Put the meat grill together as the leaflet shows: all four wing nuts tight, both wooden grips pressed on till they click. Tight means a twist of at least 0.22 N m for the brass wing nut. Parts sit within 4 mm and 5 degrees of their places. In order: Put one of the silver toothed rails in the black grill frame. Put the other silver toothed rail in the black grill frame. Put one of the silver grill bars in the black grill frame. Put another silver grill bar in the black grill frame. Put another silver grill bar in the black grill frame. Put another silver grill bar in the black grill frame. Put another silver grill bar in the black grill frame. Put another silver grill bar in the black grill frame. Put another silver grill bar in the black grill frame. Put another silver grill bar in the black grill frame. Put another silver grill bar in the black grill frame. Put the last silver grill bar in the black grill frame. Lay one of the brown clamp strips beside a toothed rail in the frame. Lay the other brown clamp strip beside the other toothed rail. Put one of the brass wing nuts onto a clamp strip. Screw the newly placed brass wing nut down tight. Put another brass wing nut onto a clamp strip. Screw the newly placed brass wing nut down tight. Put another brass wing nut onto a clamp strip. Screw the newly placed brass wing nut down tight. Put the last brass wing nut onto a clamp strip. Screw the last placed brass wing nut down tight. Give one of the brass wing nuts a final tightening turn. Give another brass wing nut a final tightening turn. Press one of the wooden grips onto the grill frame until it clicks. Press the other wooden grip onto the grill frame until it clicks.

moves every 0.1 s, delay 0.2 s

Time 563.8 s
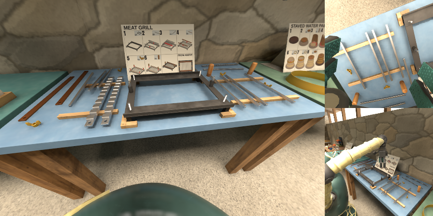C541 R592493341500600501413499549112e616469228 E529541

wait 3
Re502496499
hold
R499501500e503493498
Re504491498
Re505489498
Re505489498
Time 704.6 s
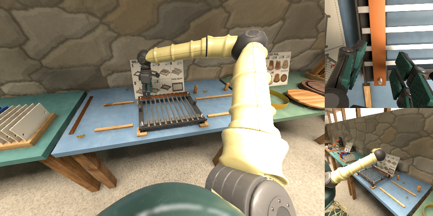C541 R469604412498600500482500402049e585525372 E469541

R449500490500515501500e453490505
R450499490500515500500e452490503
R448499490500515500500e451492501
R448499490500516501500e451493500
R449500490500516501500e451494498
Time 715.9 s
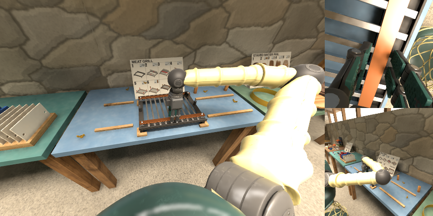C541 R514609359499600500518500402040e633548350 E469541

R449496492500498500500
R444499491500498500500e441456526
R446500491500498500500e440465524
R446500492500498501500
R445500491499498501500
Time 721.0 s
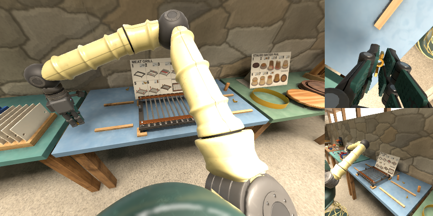C541 R398598340499600500563501422011e514513370 E469541

R540500506499468499500e540513514
R540501505500468500500e540514513
R540501505500469500500e540514511
R540500506500469499500e541515510
R539500506500469499500e539516508
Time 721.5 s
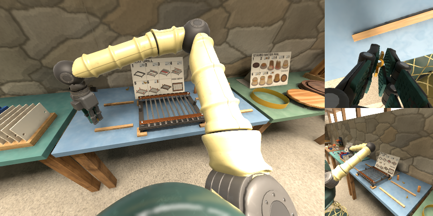C541 R420598343499600500596501472011e537520377 E469541

R540501506500468499500e540516506
R539501505500469499500e540515504
R540500506500469499500e541517503
R540500506500469499500e542517501
R540500506499469499500e542517499
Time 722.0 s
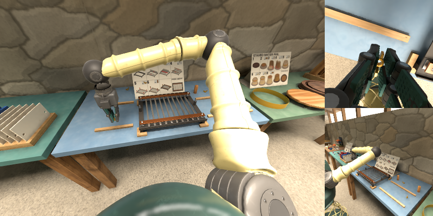C541 R440598346499600500597501526011e555527380 E469541

R539500505499469499500e541517497
R538501505500469499500e541517496
R533504505500473500500e535517495
R527507504500479500500e528515495
R516512502500487499500e515511498
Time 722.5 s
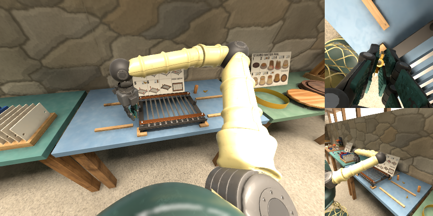C541 R464598350499600500561501579011e583538379 E469541

R506515501500495499500e504509501
R500510500
R500503500500500500500
hold
hold
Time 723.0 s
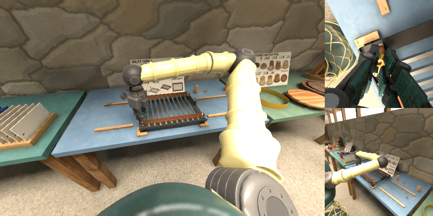C541 R470604351500600499547501588011e588543378 E469541

R499499499
hold
R499499499
R499499499
hold
hold
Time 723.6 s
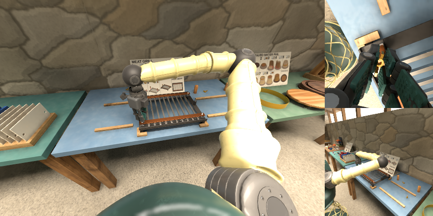C541 R470604351500600499547501588011e587542378 E469541

R499502500
R499504500
R499504500
R500503500
R500502500
hold
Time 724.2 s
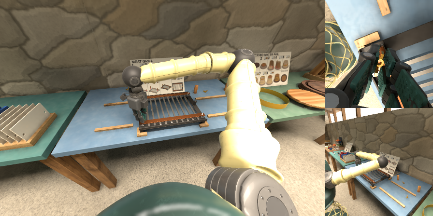C541 R469605351500600499547501588011e587543379 E469541

hold
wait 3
R500501500
hold
R500500500
hold
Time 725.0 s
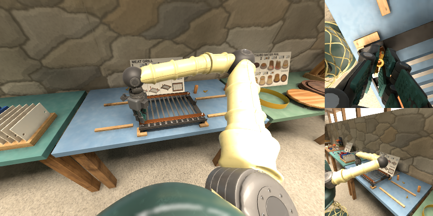C541 R469606351500600499547501588011e587543379 E469541

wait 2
R500501499
R500502499
R500502500
R500503500
R500504499
R500504499
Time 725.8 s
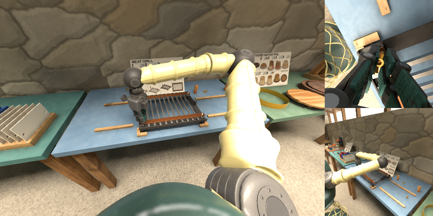C541 R470607351500600499547501588011e587543379 E469541

R500504500
hold
hold
R500501499500521500500e500499500
R500501499500543500500
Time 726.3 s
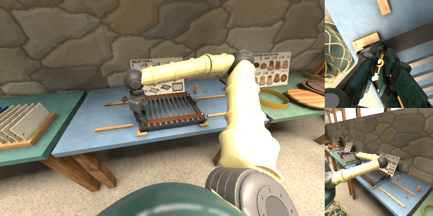C541 R470608351500600500547501588011e587544379 E469541

R500501499500551500500e500491497
R500501499500552500500
R500501499500552500500e499491497
R500501499500552500500
R500501499500551500500e499491497
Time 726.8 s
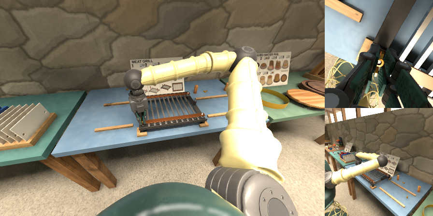C541 R470608351499600500599501516011e587539377 E469541

R500501499500551499500
R500501499499551499500e498492498
R500501499500552500500
R500501499500552500500e499491497
R500501499500552500500
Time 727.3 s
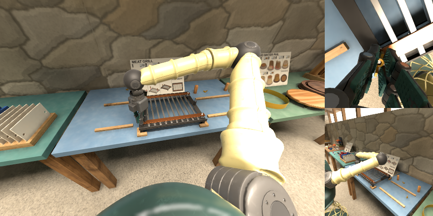C541 R470608351499600500569500427011e587534375 E469541

R500501499500551500500e499490496
R500501499500551500500
R500501499499551500500e498488495
R500501499499551500500e498490496
R500501499500551500500
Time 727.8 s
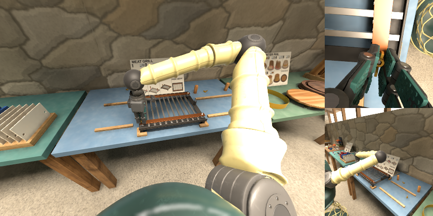C541 R470608351499600500477500403011e586528373 E469541

R500501499500551500500e497488495
R500501499500551500500
R500501499499551500500e497487494
R500501499499550500500e496488494
R500501499500551499500e496486494
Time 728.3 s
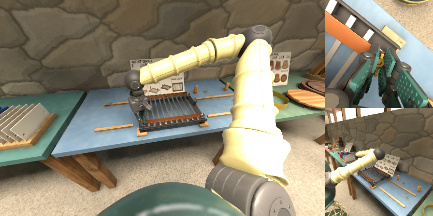C541 R470609351499600500406499465011e585520370 E469541

R500501499500551499500
R500501499500551500500e495484492
R500501499500551500500
R500501499500550500500e494483491
R500501499500547500500
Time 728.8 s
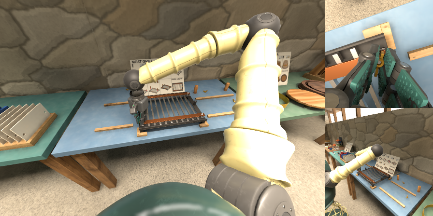C541 R470609351499600500419500558011e583511366 E469541

R500501499500542500500
R500501499500532500500
R500501499500515500500e494488493
hold
hold
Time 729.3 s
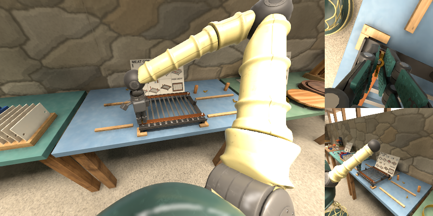C541 R470609351499600500471500596011e580502360 E469541

hold
R500501499500500500539
hold
hold
hold
hold
